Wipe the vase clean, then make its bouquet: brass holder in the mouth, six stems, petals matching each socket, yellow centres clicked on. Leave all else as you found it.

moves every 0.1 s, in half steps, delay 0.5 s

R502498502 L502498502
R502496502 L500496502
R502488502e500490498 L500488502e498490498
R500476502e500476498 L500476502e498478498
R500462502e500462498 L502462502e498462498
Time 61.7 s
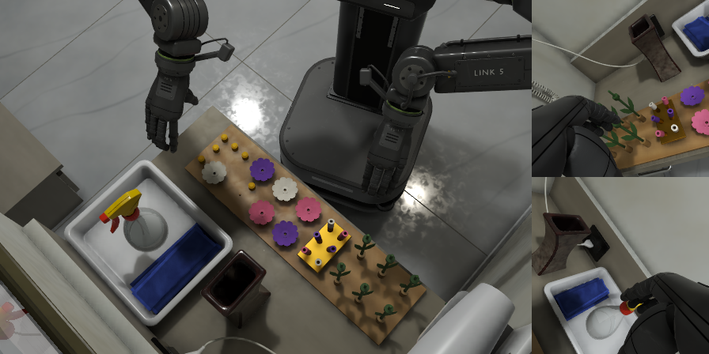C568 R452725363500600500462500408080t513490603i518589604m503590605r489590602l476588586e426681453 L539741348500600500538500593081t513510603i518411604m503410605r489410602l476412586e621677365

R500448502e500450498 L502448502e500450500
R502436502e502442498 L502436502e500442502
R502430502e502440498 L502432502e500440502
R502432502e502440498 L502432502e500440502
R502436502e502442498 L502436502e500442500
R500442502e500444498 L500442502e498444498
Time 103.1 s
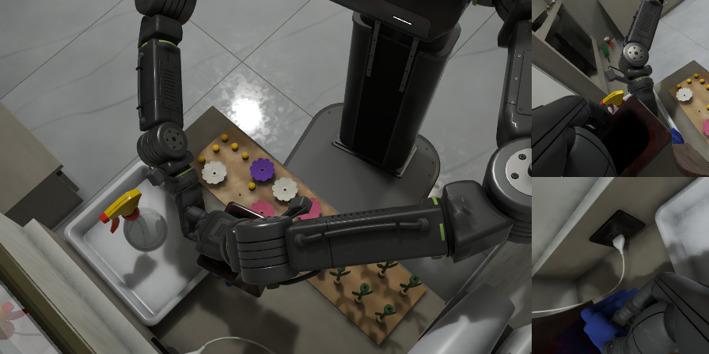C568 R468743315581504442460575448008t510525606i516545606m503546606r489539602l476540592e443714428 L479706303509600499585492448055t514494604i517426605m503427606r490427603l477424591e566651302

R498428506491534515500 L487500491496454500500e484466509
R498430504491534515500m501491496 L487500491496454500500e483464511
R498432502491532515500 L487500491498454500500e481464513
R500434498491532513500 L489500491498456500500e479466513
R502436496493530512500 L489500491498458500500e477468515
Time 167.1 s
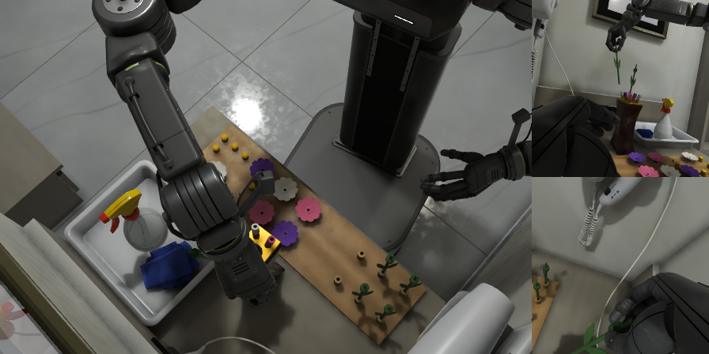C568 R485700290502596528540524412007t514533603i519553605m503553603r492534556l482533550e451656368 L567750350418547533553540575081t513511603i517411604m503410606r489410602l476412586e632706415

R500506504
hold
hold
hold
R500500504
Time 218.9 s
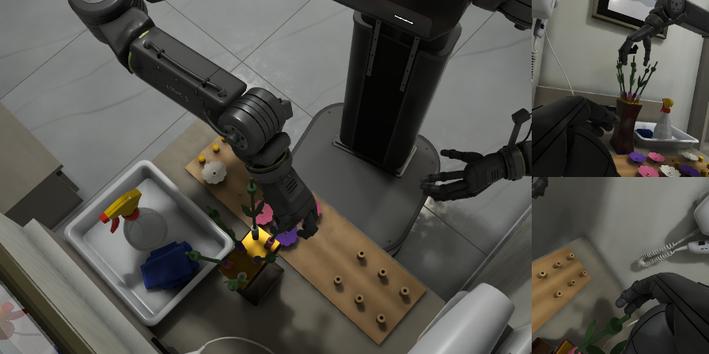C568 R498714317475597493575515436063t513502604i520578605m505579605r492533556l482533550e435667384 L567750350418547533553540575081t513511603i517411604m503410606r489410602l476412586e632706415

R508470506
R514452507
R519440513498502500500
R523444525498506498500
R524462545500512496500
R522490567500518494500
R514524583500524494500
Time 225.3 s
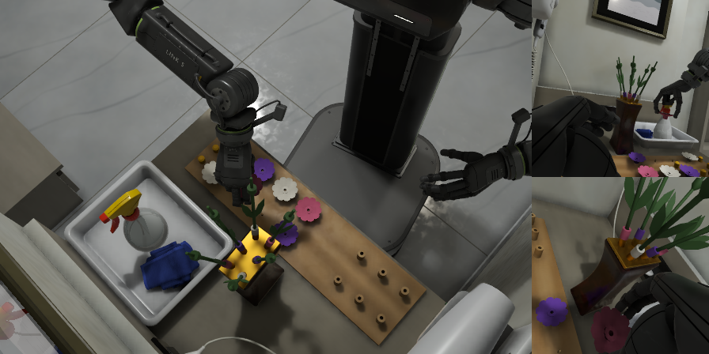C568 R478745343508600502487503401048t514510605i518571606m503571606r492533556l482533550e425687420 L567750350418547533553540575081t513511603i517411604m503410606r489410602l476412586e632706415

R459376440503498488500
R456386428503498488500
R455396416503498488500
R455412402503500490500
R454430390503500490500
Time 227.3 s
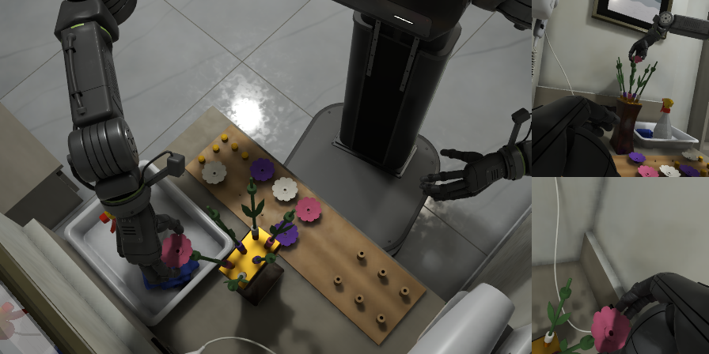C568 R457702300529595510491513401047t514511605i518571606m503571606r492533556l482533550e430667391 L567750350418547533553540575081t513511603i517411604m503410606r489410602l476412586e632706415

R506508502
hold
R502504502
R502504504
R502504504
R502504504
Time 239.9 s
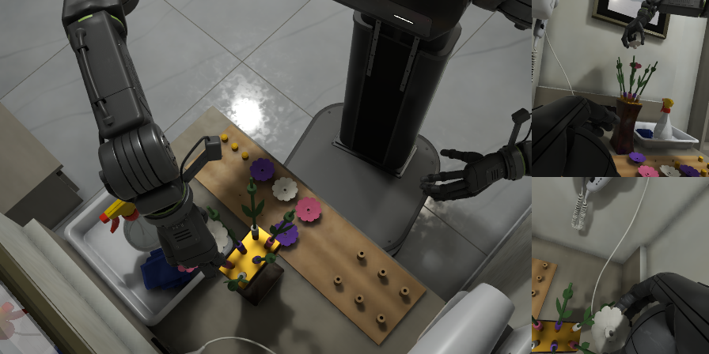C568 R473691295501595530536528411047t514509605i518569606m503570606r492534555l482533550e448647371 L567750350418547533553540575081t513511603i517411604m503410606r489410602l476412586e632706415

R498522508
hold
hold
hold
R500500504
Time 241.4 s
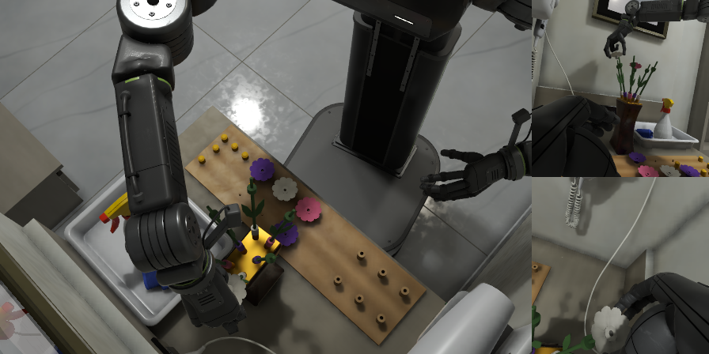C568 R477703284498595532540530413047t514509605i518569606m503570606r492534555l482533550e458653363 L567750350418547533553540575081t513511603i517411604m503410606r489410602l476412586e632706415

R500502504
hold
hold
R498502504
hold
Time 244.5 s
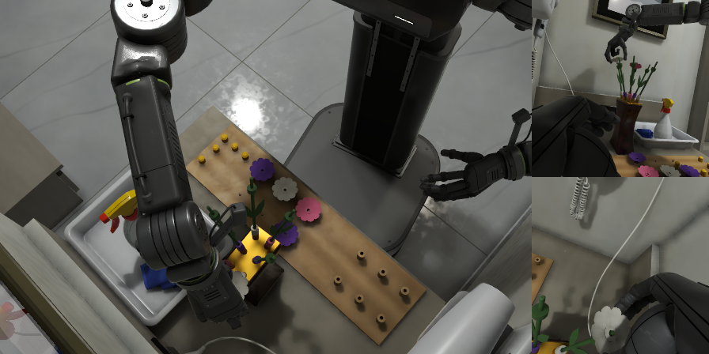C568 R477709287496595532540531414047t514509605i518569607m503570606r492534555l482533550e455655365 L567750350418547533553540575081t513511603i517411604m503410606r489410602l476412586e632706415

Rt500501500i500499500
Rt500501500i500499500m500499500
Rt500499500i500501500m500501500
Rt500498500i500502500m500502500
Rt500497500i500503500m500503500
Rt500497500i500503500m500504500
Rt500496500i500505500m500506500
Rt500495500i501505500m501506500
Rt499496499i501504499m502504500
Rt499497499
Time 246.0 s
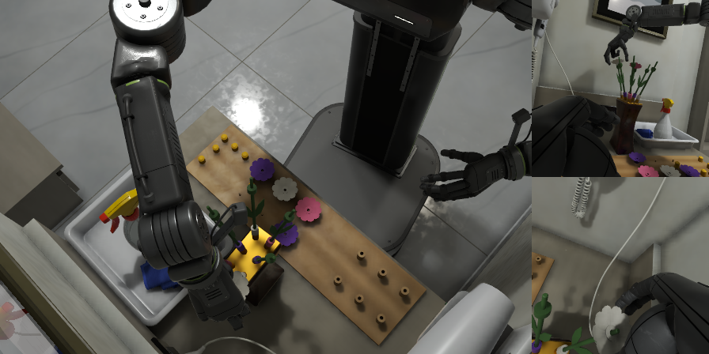C568 R477710287496595532540531414062t513502605i519577606m504578606r492534555l482533550e455656365 L567750350418547533553540575081t513511603i517411604m503410606r489410602l476412586e632706415

R568438530494510500500e483450515
R589460553492512500500e469446528
R600486575492514500500
R603510589492514500500
R601530597490516501500
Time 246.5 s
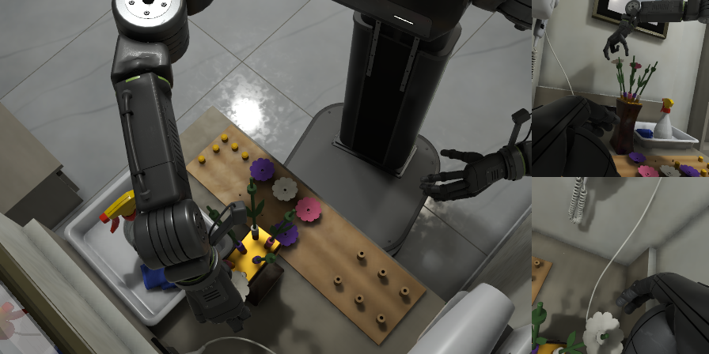C568 R479702285496595532539531413065t513500604i520578605m505578606r492534555l482533550e457651364 L567750350418547533553540575081t513511603i517411604m503410606r489410602l476412586e632706415

R595548599490516499500
R586562602490518499500
R575574600490518499500e498492504
R561586599490520499500
R547598596488520501500
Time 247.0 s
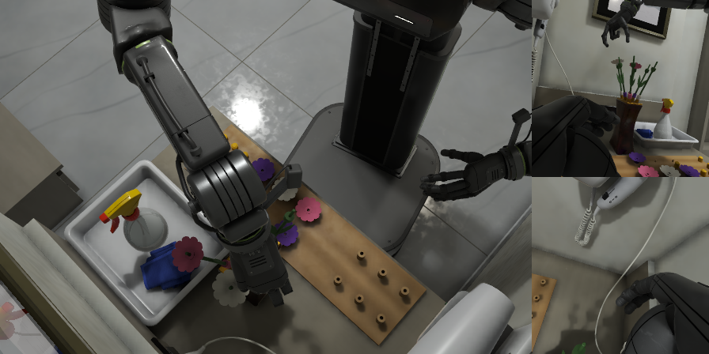C568 R495696294497596527531527409065t513500604i520578605m505578606r492534555l482533550e452643369 L567750350418547533553540575081t513511603i517411604m503410606r489410602l476412586e632706415

R533608590488520501500
R516616583488520501500
R502622574488520499500
R487626565488520499500e478616507 Le500500498
R473628554488520501500e473626519
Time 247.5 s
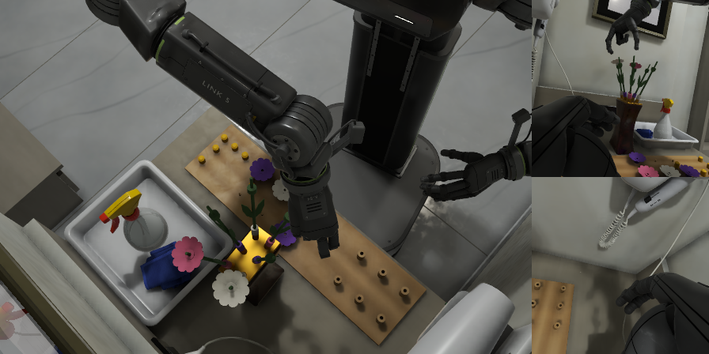C568 R513711315499598519518519403065t513500604i520578605m505578606r492534555l482533550e450641371 L567750350418547533553540575081t513511603i517411604m503410606r489410602l476412586e632706415

R460628542488518501500e476624529
R450630533488518503500e476608535
R441628521490516501500e482598539
R437628511490516501500e484588541
R434624500490514501500e488580541
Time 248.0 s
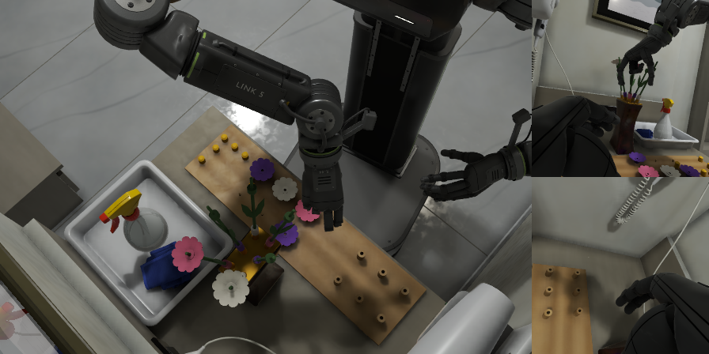C568 R515735330501599511505511401065t513500604i520578605m505578606r492534555l482533550e448660371 L567750350418547533553540575081t513511603i517411604m503410606r489410602l476412586e632706415

R435620489492512502500
R443606483492510502500e502578538
R461588486e506570536
R477562491
R490536495498502500500
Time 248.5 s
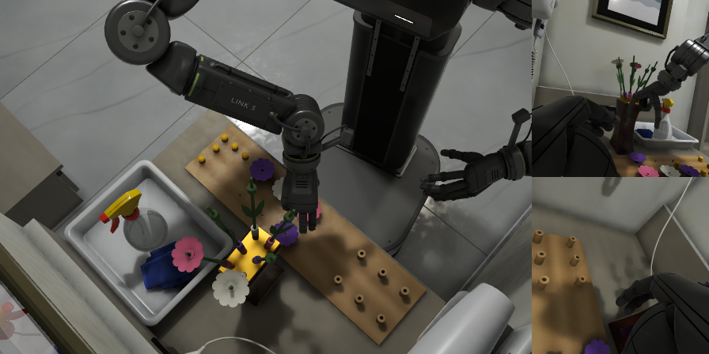C568 R505761334501600504492504400065t513500604i520578605m505578606r492534555l482533550e444680378 L567750350418547533553540575081t513511603i517411604m503410606r489410602l476412586e632706415

hold
R498504500
hold
hold
hold
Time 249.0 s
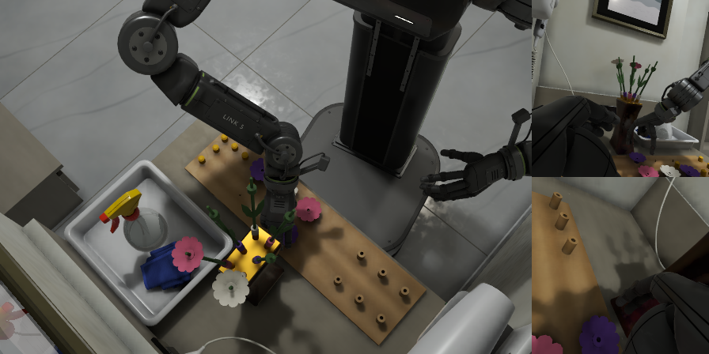C568 R496780331500600500487500401065t513500604i520578605m505578606r492534555l482533550e445692384 L567750350418547533553540575081t513511603i517411604m503410606r489410602l476412586e632706415

hold
R500498500
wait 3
R500512502
R500522502
R502530502
R500528502
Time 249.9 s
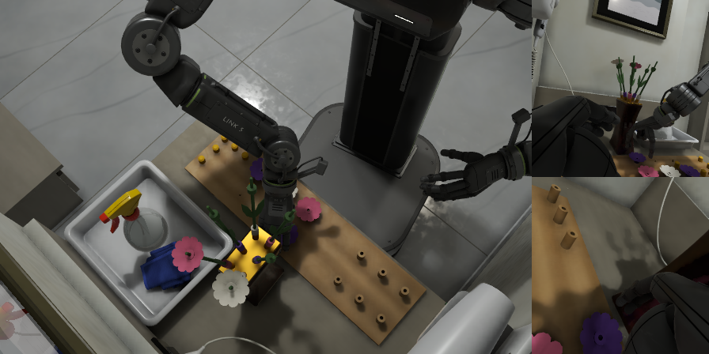C568 R495781331500600500487500401065t513500604i520578605m505578606r492534555l482533550e445692384 L567750350418547533553540575081t513511603i517411604m503410606r489410602l476412586e632706415

R500520502
hold
hold
hold
hold
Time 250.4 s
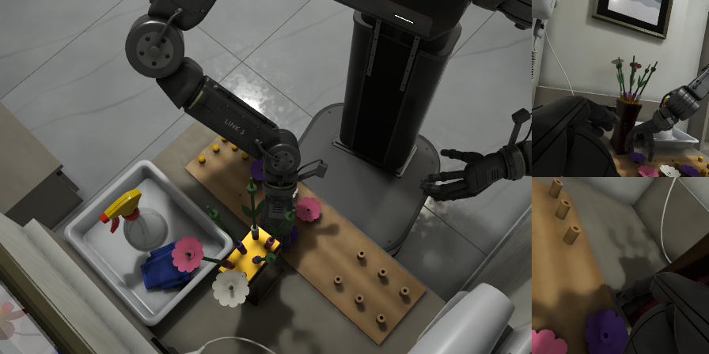C568 R496785331500600500487500401065t513500604i520578605m505578606r492534555l482533550e447695385 L567750350418547533553540575081t513511603i517411604m503410606r489410602l476412586e632706415

Rt501508501i498496500m498496500
hold
Rt501508501
Rt501505500i500496500m500496500
Rt501504500i500496500m500496500
Ri500496500
Rt500503500i500496500m500496500
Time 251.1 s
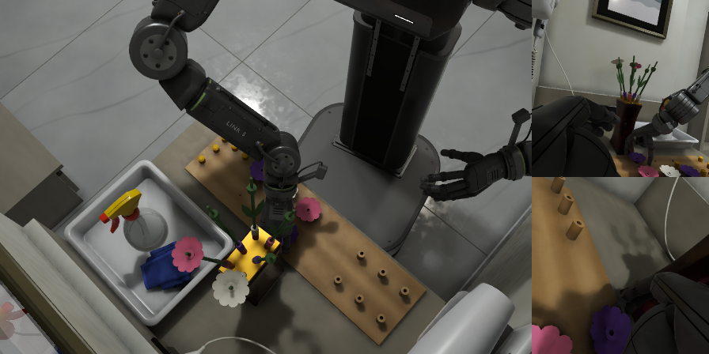C568 R495787331500600500487500401063t513502605i520578605m505578606r492534555l482533550e447696385 L567750350418547533553540575081t513511603i517411604m503410606r489410602l476412586e632706415

hold
hold
hold
R500480504t500504500
R496456508500502500500e480474499
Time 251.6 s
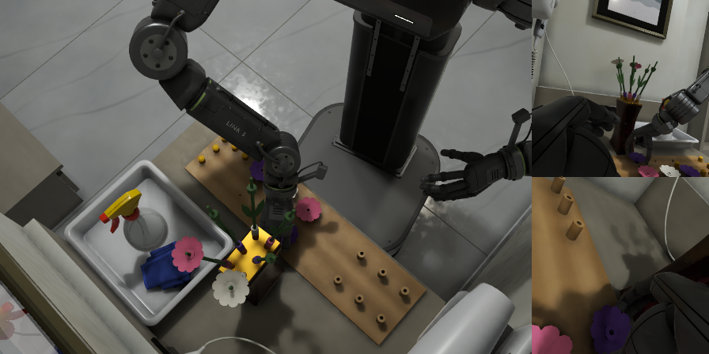C568 R495786331500600500487500401050t514509605i518572605m503572606r492534555l482533550e447696385 L567750350418547533553540575081t513511603i517411604m503410606r489410602l476412586e632706415

R489428521498504498500e460456510
R480408535498504494500e445444523
R474392543496506492500e434436538
R468382546495506490500e430430548
R464374542493508490500e431426556
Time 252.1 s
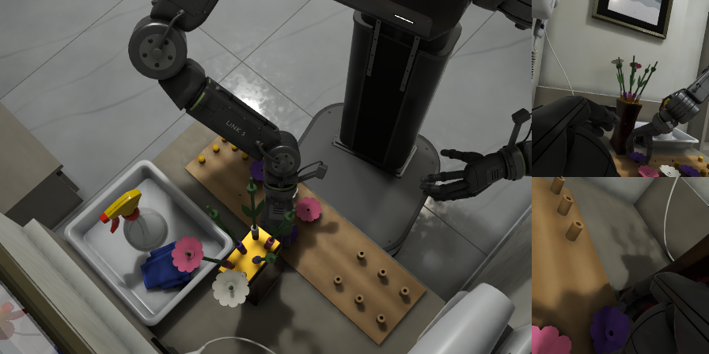C568 R495785331500600500487500401049t514509605i518571605m503571606r492534555l482533550e447696385 L567750350418547533553540575081t513511603i517411604m503410606r489410602l476412586e632706415

R460372536493508490500e435422562
R459370528493510488500e441420565
R457370522493510488500e446414569
R455368514493510488500
R452368507493510486500
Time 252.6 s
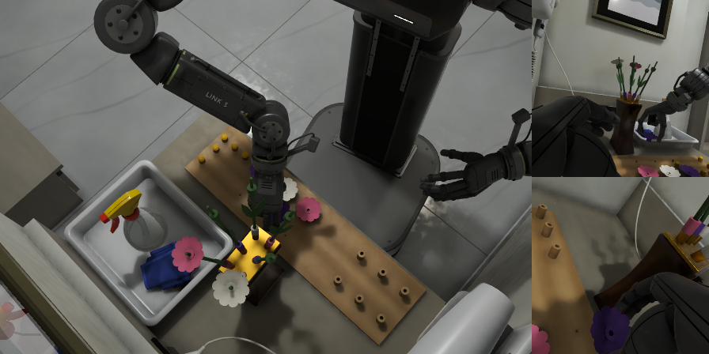C568 R490763338505600497482498402048t514509605i518571605m503570606r492534555l482533550e434682392 L567750350418547533553540575081t513511603i517411604m503410606r489410602l476412586e632706415

R452370495493510486500
R451372487493510486500e478420569 Le500500498
R451374477491510488500e485424561
R450376467491510488500e493426550
R452380455493510488500
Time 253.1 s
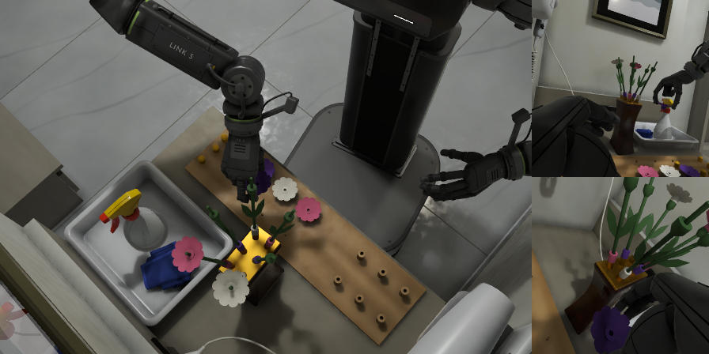C568 R482737342512599491475494403048t514510605i518571605m503570606r492534555l482533550e423666406 L567750350418547533553540575081t513511603i517411604m503410606r489410602l476412586e632706415

R451386445493508490500
R454400434493508490500
R460420430494506492500
R472454433496506494500
R487488445e510490461
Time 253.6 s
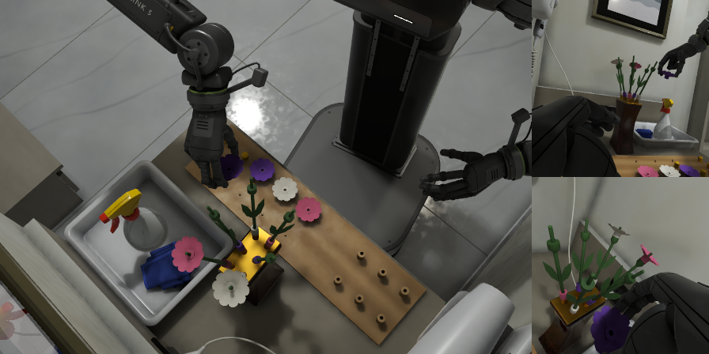C568 R472712337520597485468492406048t514510605i518571605m503570606r492534555l482533550e420651418 L567750350418547533553540575081t513511603i517411604m503410606r489410602l476412586e632706415

R498518460498502498500e506504466
R507532476e506512468
R507528490
R506516498
hold
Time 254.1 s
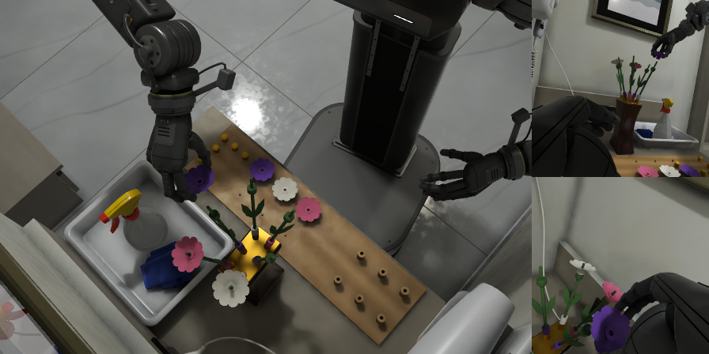C568 R465698324524595481463491407048t514510605i518570605m503570606r492534555l482533550e421644416 L567750350418547533553540575081t513511603i517411604m503410606r489410602l476412586e632706415

R502500502
hold
hold
hold
hold
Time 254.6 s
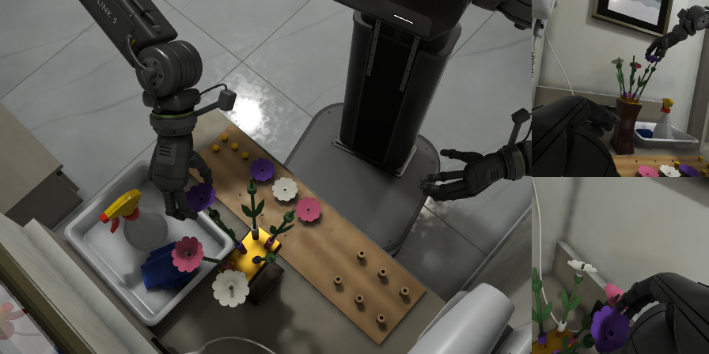C568 R465703321525595481463490407047t514510605i518570605m503570606r492534555l482533550e422646412 L567750350418547533553540575081t513511603i517411604m503410606r489410602l476412586e632706415

R502502500
R504506500
R506508500
R504506500
R504504500
R502504500
hold
R502504502
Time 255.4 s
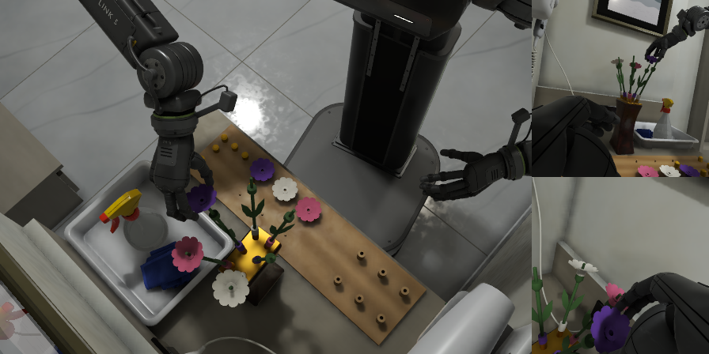C568 R466703320525595480463490408047t514510605i518570605m503570606r492534555l482533550e422646412 L567750350418547533553540575081t513511603i517411604m503410606r489410602l476412586e632706415

R504504502
hold
hold
hold
hold
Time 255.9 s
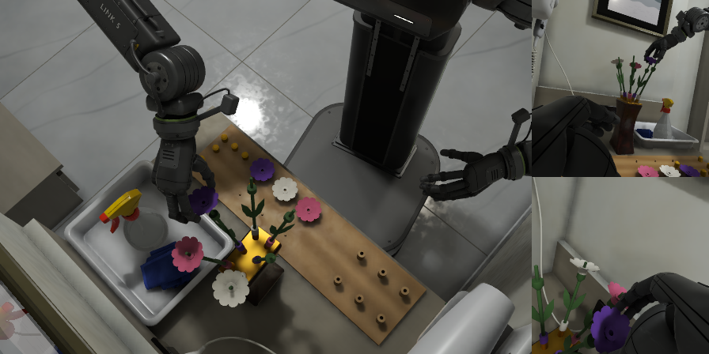C568 R466705320525595480463490408047t514510605i518570605m503570606r492534555l482533550e422647411 L567750350418547533553540575081t513511603i517411604m503410606r489410602l476412586e632706415

R500500502
R502502500
R502506500
R504510500
R504512500
R506512500
R506512500
R506512498
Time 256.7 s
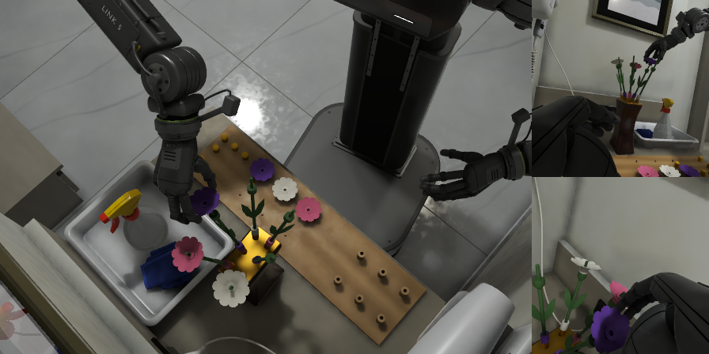C568 R466705320524595480463490407047t514510605i518570605m503570606r492534555l482533550e422648411 L567750350418547533553540575081t513511603i517411604m503410606r489410602l476412586e632706415

R506514498
hold
hold
R502502502
hold
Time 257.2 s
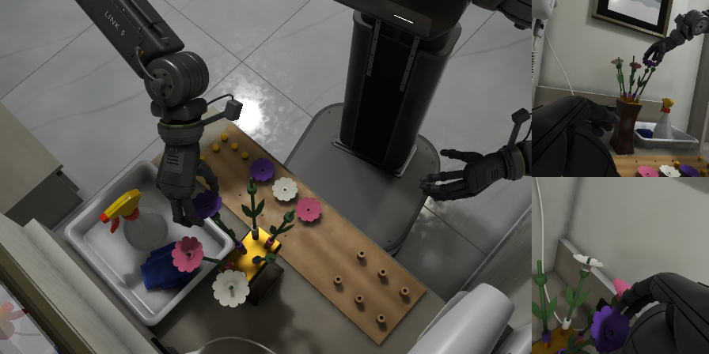C568 R467708319524595480463490408047t514510605i518570605m503570606r492534555l482533550e422649409 L567750350418547533553540575081t513511603i517411604m503410606r489410602l476412586e632706415

hold
hold
Rt500502500m500499500
Rt500501500i500499500
Rt500499500i500501500m500501500
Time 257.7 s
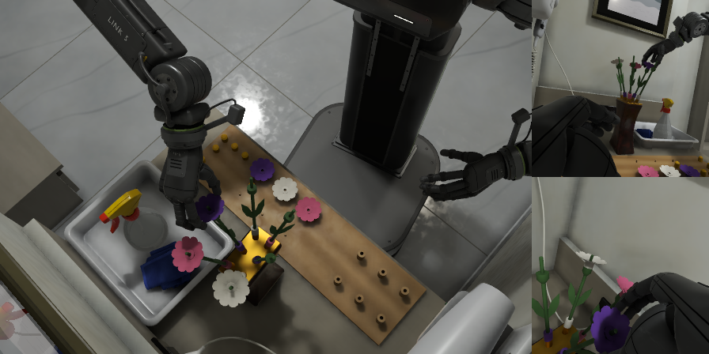C568 R468710319524595480463490407047t514510605i518570605m503570606r492534555l482533550e422650408 L567750350418547533553540575081t513511603i517411604m503410606r489410602l476412586e632706415

R500496502t500498500i500502500m500502500
R494478506t500498500i500503500m500503500
R489458515t500497500i500503500m500503500
R482450531500498502500t500494500i500506500m500507500e492468542
R479458549502496504500t499494500i501505500m501506500e491472555
R480488573502492506500t499495499m502504499e486490573
R485522593504490506500t499497499e484512583
R495558602504488508500e484532583
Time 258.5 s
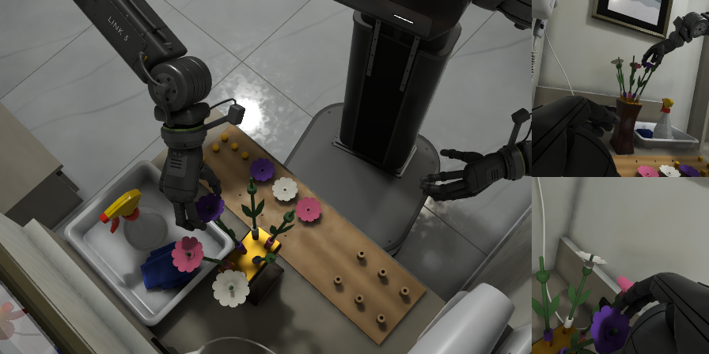C568 R467708319525595480463490408052t514508605i518573605m503573606r492534555l482533550e422649410 L567750350418547533553540575081t513511603i517411604m503410606r489410602l476412586e632706415

R504584604507486510500e488544573
R513602597507484512500e493552554
R521610589509482514500t500499500e494552538
R528616581509480514500e497556520 Le500500500
R532620574509480514500e500556506
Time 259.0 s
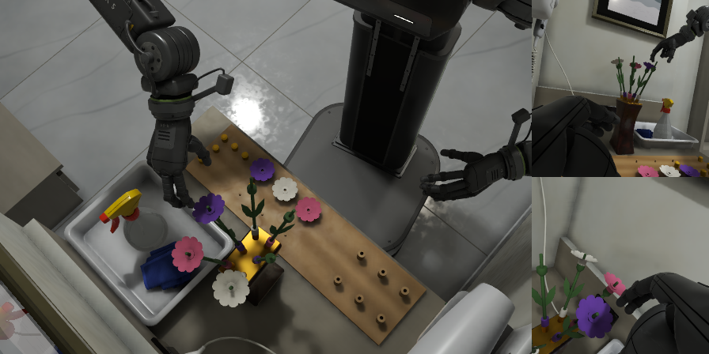C568 R463705331522596482467490406064t513501605i519578605m505579605r492534555l482533550e420648424 L567750350418547533553540575081t513511603i517411604m503410606r489410602l476412586e632706415

R536624566507480514500e502564496
R539626562507482514500e505576490
R543628556507482516500e511586479
R545628552507482514500
R546630546507482514500
